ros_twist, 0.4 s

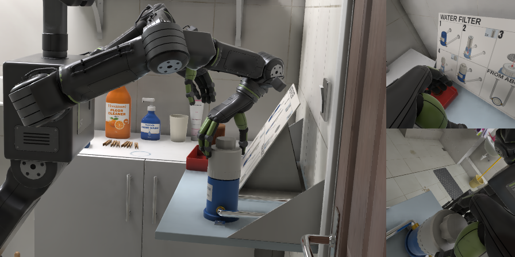R 469 -134 163, 2 0 -100, -93 -37 -2, 70, tips 14 5 125, 21 91 125, 4 90 125, -12 84 122, -27 83 111. L 400 145 241, 28 -21 -94, -58 -82 1, 73, tips 15 -3 124, 21 -91 126, 4 -91 126, -13 -91 121, -27 -91 109. Base. Camera 438 -1524 498, -3 98 -20, 100 4 5

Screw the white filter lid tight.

right_twist: {linear: {x: 0.000, y: -0.002, z: -0.004}, angular: {x: 0.01, y: -0.01, z: -2.09}}
right_gripper: {position: 0.056}
right_thumb: {thumb_x: 0.000, thumb_y: 0.000, thumb_z: 0.000}
right_index: {index_x: 0.000, index_y: 0.000, index_z: 0.000}
right_middle: {middle_x: 0.000, middle_y: 0.000, middle_z: 0.000}
right_ring: {ring_x: 0.000, ring_y: 0.000, ring_z: 0.000}
right_little: {little_x: 0.000, little_y: 0.000, little_z: 0.000}
left_twist: {linear: {x: 0.001, y: -0.001, z: 0.000}, angular: {x: 0.00, y: 0.00, z: 0.00}}
left_gripper: {position: 0.072}
left_thumb: {thumb_x: 0.000, thumb_y: 0.000, thumb_z: 0.000}
left_index: {index_x: 0.000, index_y: 0.000, index_z: 0.000}
left_middle: {middle_x: 0.000, middle_y: 0.000, middle_z: 0.000}
left_ring: {ring_x: 0.000, ring_y: 0.000, ring_z: 0.000}
left_little: {little_x: 0.000, little_y: 0.000, little_z: 0.000}
cmd_vel: {linear: {x: 0.000, y: 0.000}, angular: {z: 0.000}}
